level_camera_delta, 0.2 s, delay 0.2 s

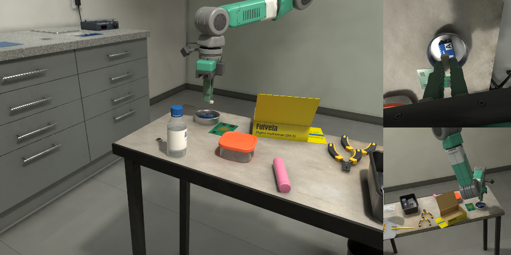R 55 284 851, -1 100 0, 35 0 94, 11. Base. Camera 362, 1 41 91, 100 -2 0

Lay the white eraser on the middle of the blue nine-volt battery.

R501505500500498500489
